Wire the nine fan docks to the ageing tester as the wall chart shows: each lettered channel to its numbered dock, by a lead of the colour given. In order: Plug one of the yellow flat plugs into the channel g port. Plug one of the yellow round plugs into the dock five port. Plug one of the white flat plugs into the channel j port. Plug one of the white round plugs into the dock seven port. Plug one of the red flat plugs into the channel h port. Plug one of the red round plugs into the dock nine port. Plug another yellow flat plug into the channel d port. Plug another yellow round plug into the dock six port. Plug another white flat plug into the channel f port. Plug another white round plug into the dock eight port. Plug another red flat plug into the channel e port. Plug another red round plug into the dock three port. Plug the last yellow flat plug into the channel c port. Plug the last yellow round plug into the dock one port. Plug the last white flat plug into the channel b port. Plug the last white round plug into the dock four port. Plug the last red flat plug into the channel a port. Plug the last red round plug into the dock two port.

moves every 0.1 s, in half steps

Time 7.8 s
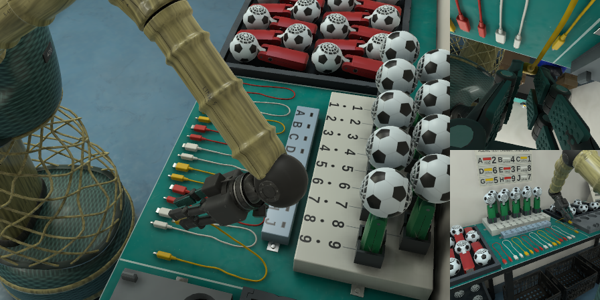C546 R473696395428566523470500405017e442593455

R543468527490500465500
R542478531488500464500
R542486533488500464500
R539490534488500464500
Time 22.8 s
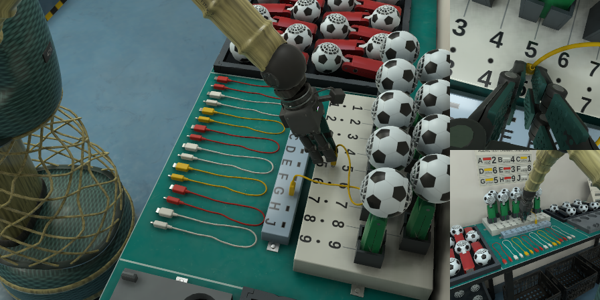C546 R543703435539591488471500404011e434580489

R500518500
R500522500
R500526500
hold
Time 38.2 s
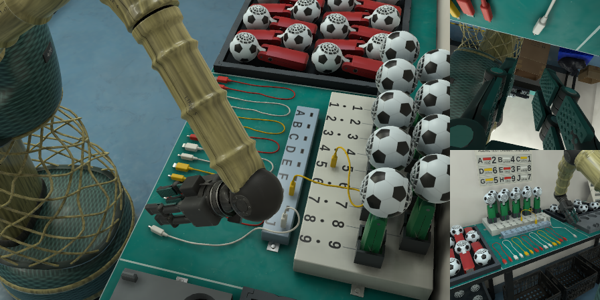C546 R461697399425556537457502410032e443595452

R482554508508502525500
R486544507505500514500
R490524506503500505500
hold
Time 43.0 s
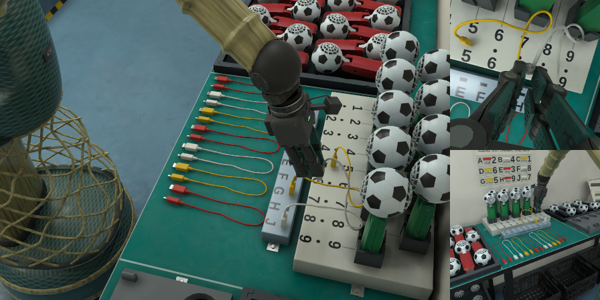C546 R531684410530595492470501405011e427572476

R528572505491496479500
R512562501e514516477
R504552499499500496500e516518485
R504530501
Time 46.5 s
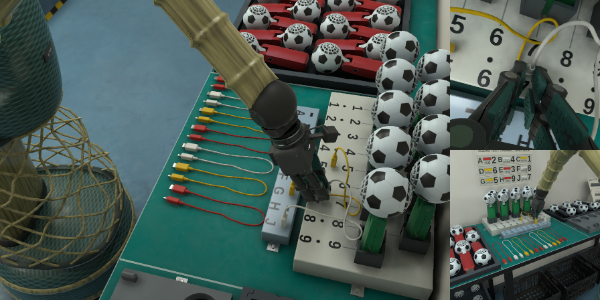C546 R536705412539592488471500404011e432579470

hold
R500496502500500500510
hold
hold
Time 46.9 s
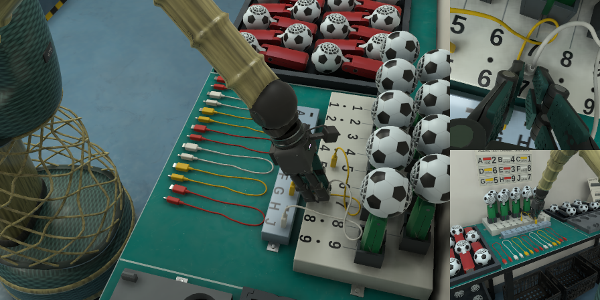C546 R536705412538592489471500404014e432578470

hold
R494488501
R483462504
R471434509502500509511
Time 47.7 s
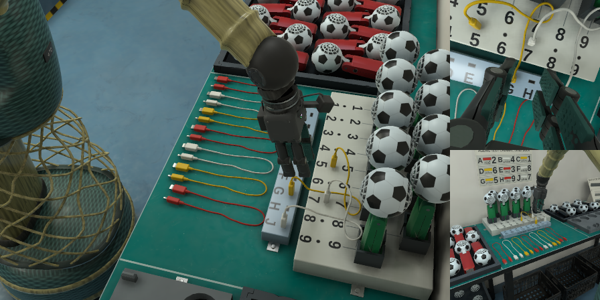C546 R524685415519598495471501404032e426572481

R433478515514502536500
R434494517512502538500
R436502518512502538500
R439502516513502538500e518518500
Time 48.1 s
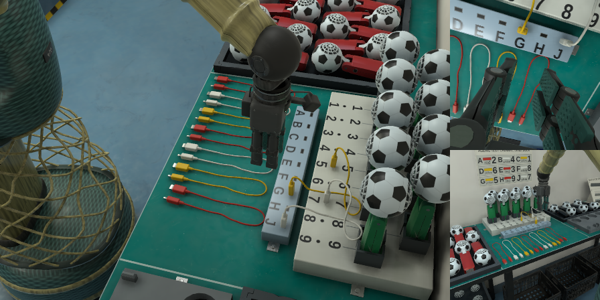C546 R510682419493600504469501405032e426572482

R437502514513502538500
R439504512513502538500
R439504512513502538500
R441504515514502536500
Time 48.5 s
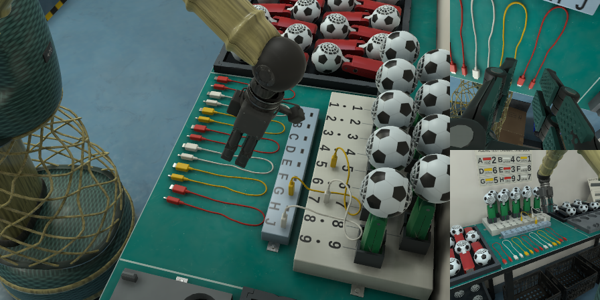C546 R496682421467593513467502406032e430575480

R441506515514502536500
R441506515513502538500e523524491
R441506515513502538500e524526493
R441512513512502538500e525526492
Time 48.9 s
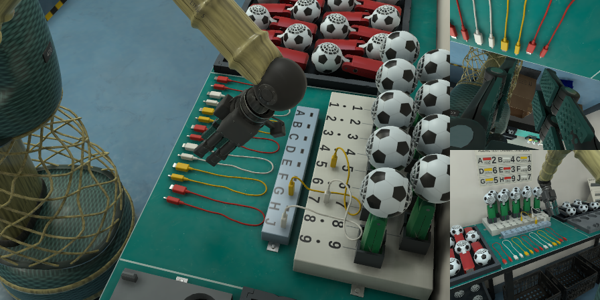C546 R483683424443579522466502406032e433579479

R441522513512502536500e526530488
R448540512514502536500e535542482
R458558513513502538500e546558478
R471570511512502536500e551570475
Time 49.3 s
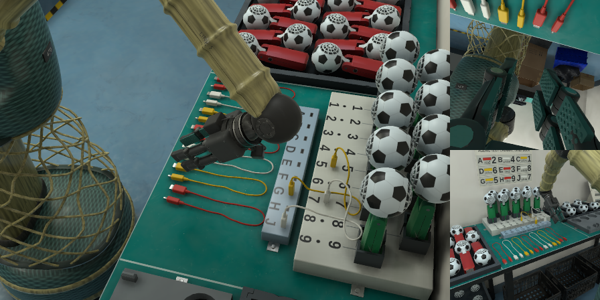C546 R472691427425559529464501407032e441588475

R479574509513502532500e552578473
R484568506510500525500
R486558505505500515500
R491536504502500509500
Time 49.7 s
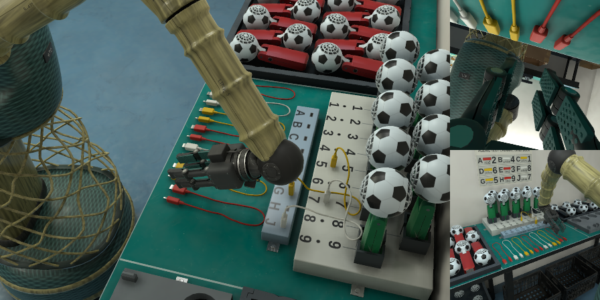C546 R468706428416542533463500407032e450602471

R495514503
hold
R501500502
hold
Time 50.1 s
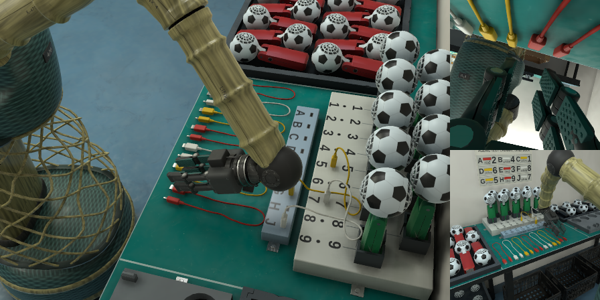C546 R468708428415540534463500407032e451604471

R500498502
hold
R498496500
hold
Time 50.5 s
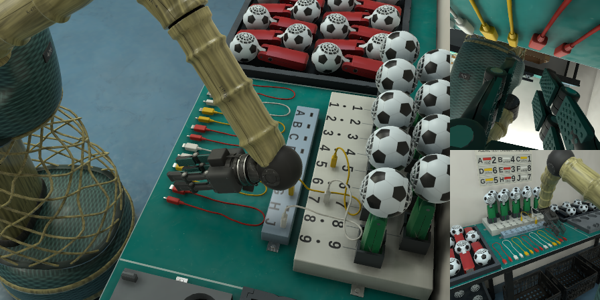C546 R468708429415540533463500407032e450603471

hold
hold
R498514500500500500492
R498530500
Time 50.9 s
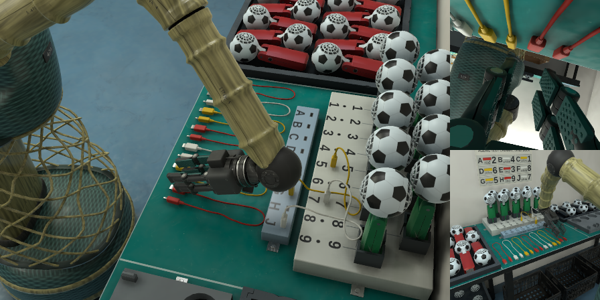C546 R467710428415540534463500407027e451604470

R498536500500498500500
R500532500
R498524500
R498518500
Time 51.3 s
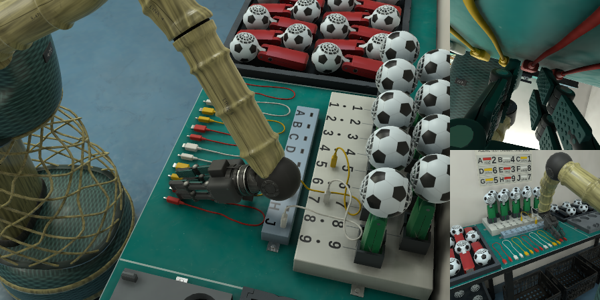C546 R467716428415540533464500407024e453608469

hold
hold
R500504500500500500490
R501504502500500498490
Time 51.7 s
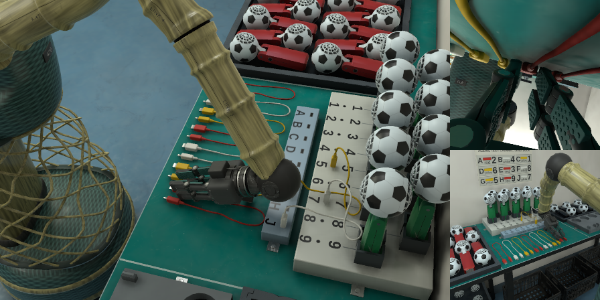C546 R467716428414540533464500407021e453609469

R500504502500500498479
hold
hold
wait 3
R506478499498500493500e491480512
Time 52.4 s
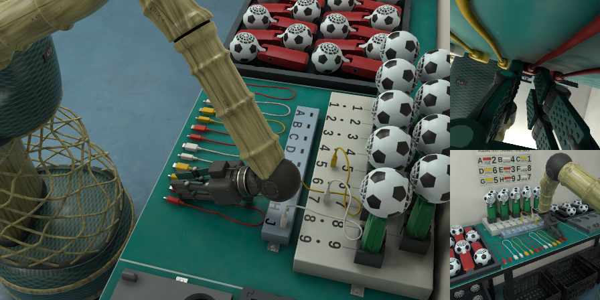C546 R467716428414540533464500407017e453609469

R513450497495500488500e479458518
R516426494491498477500e464432520
R516422492489498469500e453418524
R523430491490498467500e451422525
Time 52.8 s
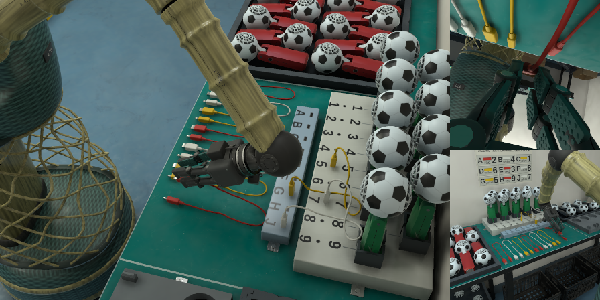C546 R470705427420552530465500406017e446595473

R527442490490498467500
R534454488488498466500
R536464486488500466500
R536474486488500464500
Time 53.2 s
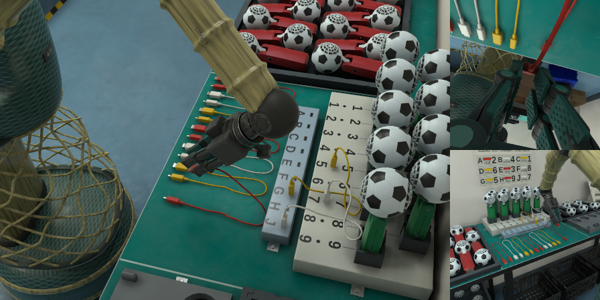C546 R478692424439575523466501406017e437583477

R537484484488498464500
R536490486488498464500
R538492487486498464500e473472520
R536494486486498464500e473474520
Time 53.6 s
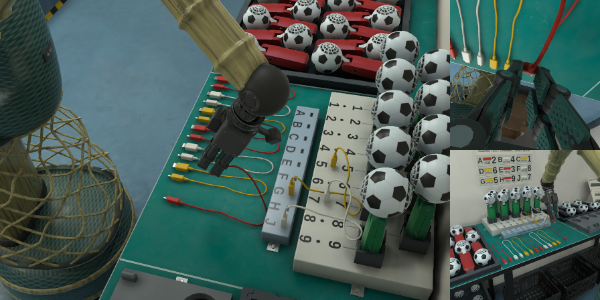C546 R485690421458589516467502405017e430575480

R534496486488498464500e470472513
R534498486488498464500
R536498488488500464500
R538498488488498464500
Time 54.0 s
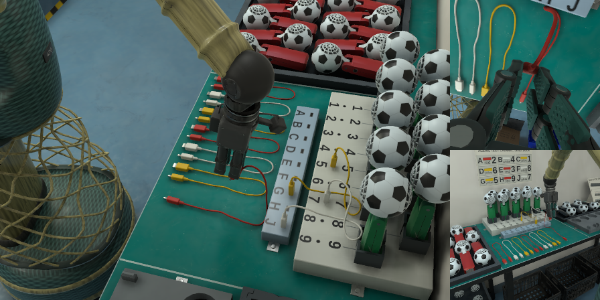C546 R494689417486599506469502405017e424570482

R538500487486498464500
R539504485486500464500
R541504483488500464500
R542510481488498464500
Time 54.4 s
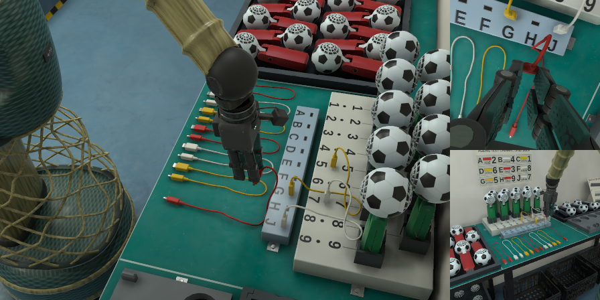C546 R502690415510599498470501405017e418565480

R545516482488498464500
R545532484490498467500
R541544485491498471500
R529550491494500482500
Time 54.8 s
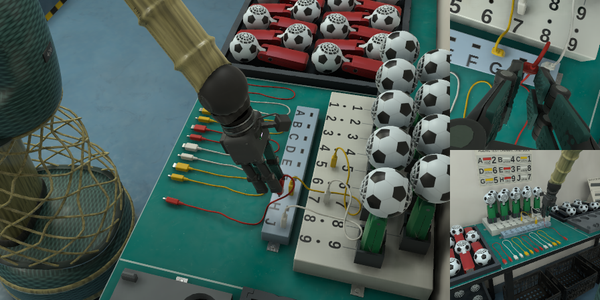C546 R512695411534594490471501404017e416564468

R517546496498500493500e521520472
R506528499
hold
R498500500
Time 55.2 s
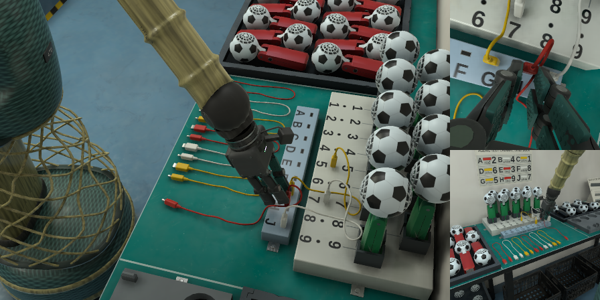C546 R515702409539591488471500404017e419566465

hold
hold
R501500502
R501500502
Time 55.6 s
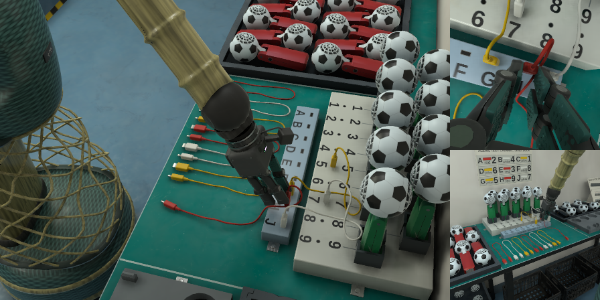C546 R515703409539591489471500404017e419567465

R501502502
hold
hold
hold
R502506507
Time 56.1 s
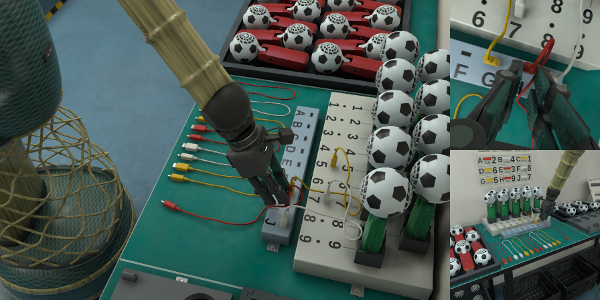C546 R515703410539591489471500404017e420567465

R503512511
R501514506
R498510500
R499508498
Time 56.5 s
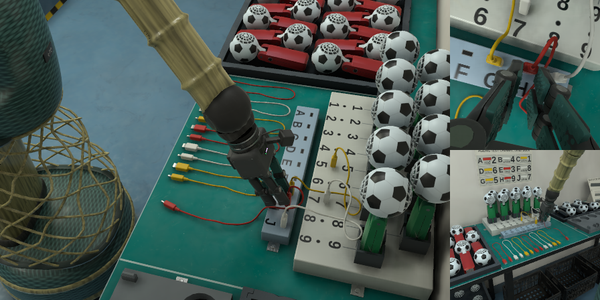C546 R516706411539591488471500404017e421568464

R500510500
R501512502
R501512504
R501516502
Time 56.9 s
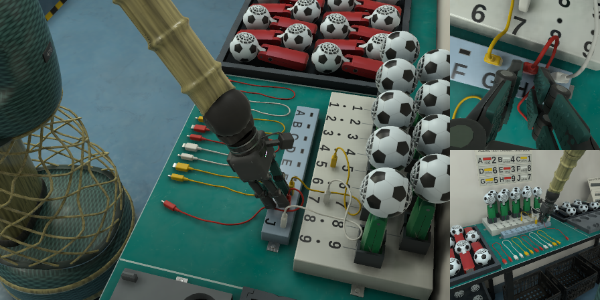C546 R516707411539591488471500404017e421569463

R501518502
R502520500
R502524500
hold
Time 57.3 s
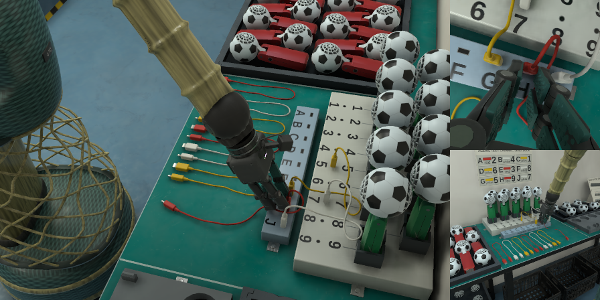C546 R516709411540591488471500404017e422569461

hold
R500508500
R500502500
R500498500
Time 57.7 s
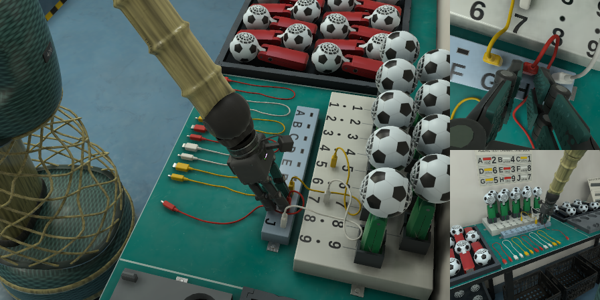C546 R516709411540591488471500404017e422569462

R500496502
R498496500
hold
hold
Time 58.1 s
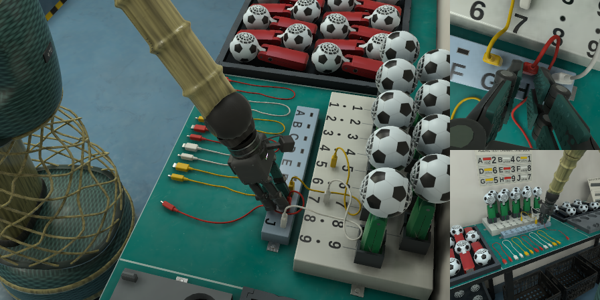C546 R516709411539591489472500404017e422569462

hold
hold
hold
R498494500
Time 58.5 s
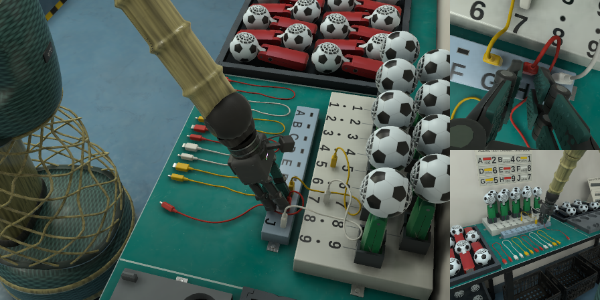C546 R516709411539591489472500404017e422569462

hold
hold
hold
hold
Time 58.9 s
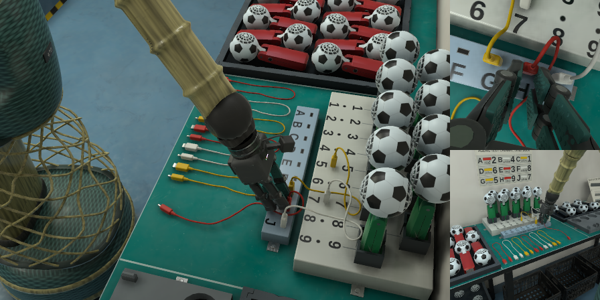C546 R516709411539592489472500404017e422569462

hold
R498494500498500500510
hold
hold
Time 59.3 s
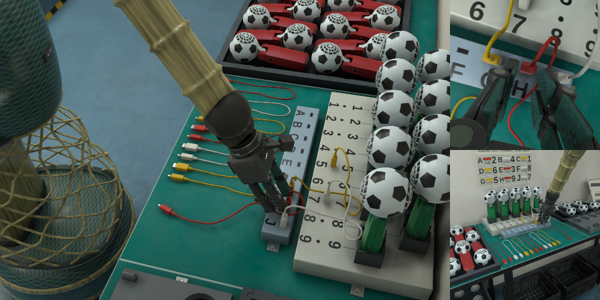C546 R516708410539591488472500404027e422569462

R501500504
R499496504
R488474505502500500500
R478448507503502505505
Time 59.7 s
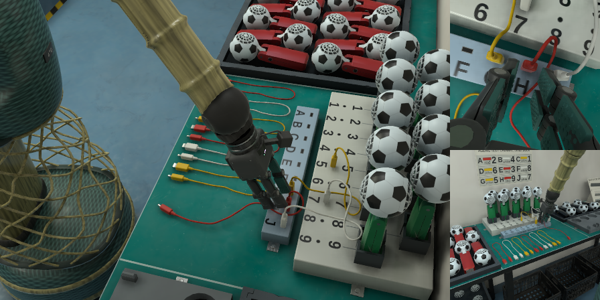C546 R515706411539591489472500404027e420567463

R471432509508504516500
R469430511514504528500e500494576
R461440507515506532500
R452454501517508533500
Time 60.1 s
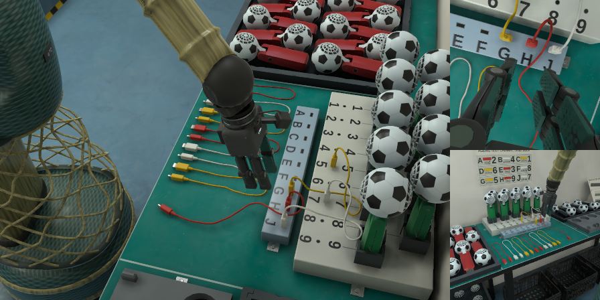C546 R508692413523597496468503405032e418565477

R449470498517508533500
R449484500516506535500
R450494502516506535500
R451498499516506535500
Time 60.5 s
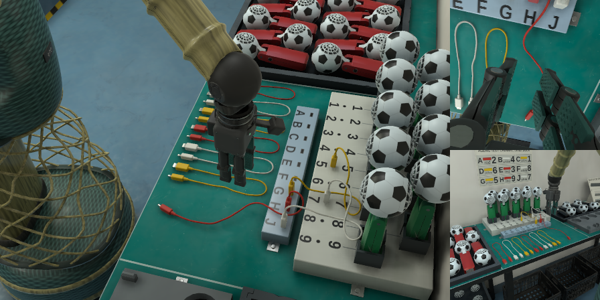C546 R495687413495600509461506408032e420566477

R451502497518506535500
R454504495518506535500e528526476
R452504495517506533500e529528474
R454502495517506533500
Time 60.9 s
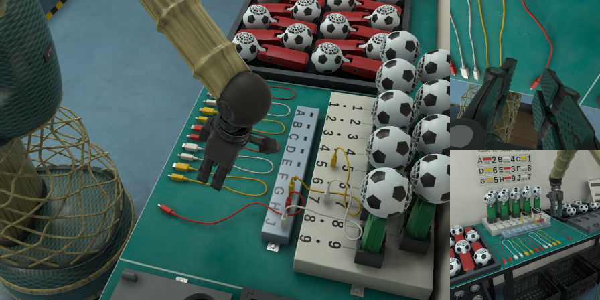C546 R485688412472594522455507411032e425571473

R453502497516506535500
R456506496516506535500
R456508496518508535500
R454506495519508533500
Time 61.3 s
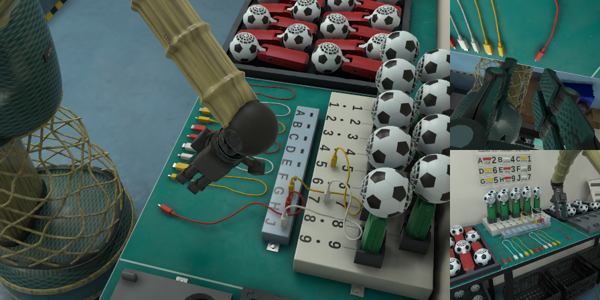C546 R476689411454582533450506414032e431577465

R454512495517506533500
R455520499517506533500e534542471
R460530503516506535500
R466540506516506535500
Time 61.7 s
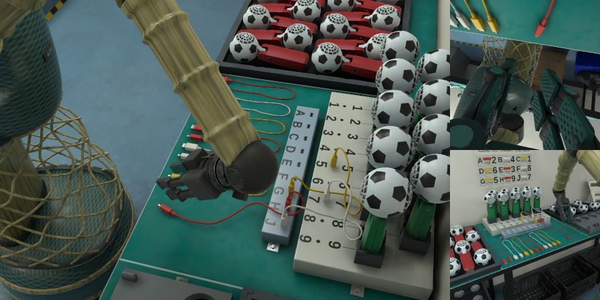C546 R466694411435561546444503417032e437586459

R471552508517506533500
R479558509518506529500
R485554511513504522500
R487544511507502514500
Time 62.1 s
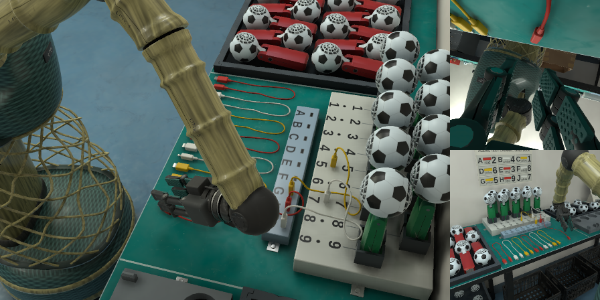C546 R461706413427542554441501420032e445599451

R492524508
hold
R498498501500500500500
hold
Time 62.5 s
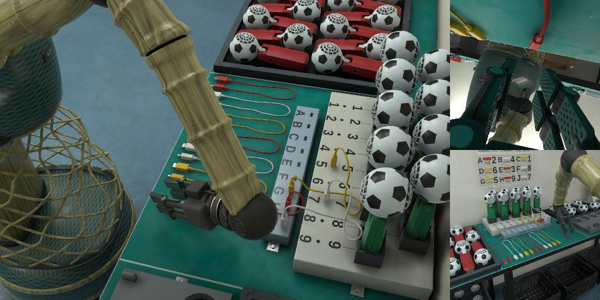C546 R460708414427540555440500420032e447602451

R501504502500500500487
R501522502500498500500e509516504
R500538502500496500500e516528504
R500540500
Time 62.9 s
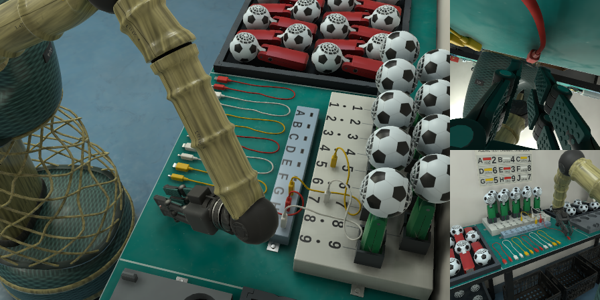C546 R461714414426540553442500419019e449605451

R498530500
R498516500
hold
hold
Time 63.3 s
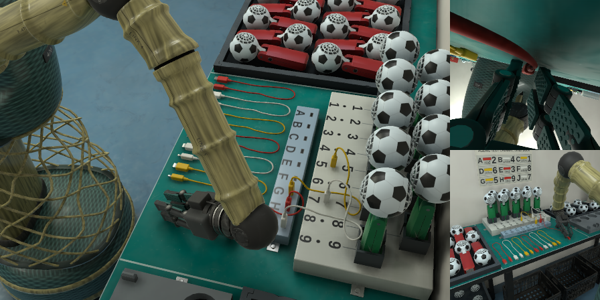C546 R460716414426540553442500419019e450608450

R500502502500500500481
hold
hold
hold
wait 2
